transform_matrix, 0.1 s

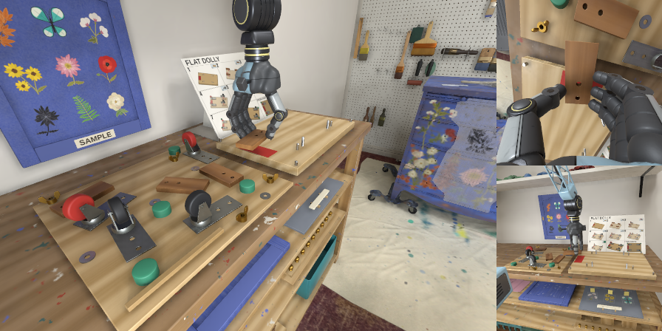R 624 -247 95, 1 0 -100, 100 1 1, 44, tips 0 -36 176, 30 32 177, 0 31 178, -30 30 178. Base. Camera 357 304 321, 42 -77 -48, -89 -46 -4
matrix: -0.014 1.000 0.009 0.624 1.000 0.014 -0.003 -0.247 -0.003 0.009 -1.000 0.095; gripper: 0.044; thumb: 0.000 -0.036 0.176; index: 0.030 0.032 0.177; middle: 0.000 0.031 0.178; ring: -0.030 0.030 0.178
base: 0.000 0.000 0.000

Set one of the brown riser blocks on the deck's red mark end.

matrix: 0.088 0.996 0.000 0.572 0.996 -0.088 -0.005 -0.284 -0.005 0.000 -1.000 0.096; gripper: 0.029; thumb: 0.000 -0.013 0.169; index: 0.030 0.020 0.175; middle: 0.000 0.018 0.175; ring: -0.030 0.018 0.175
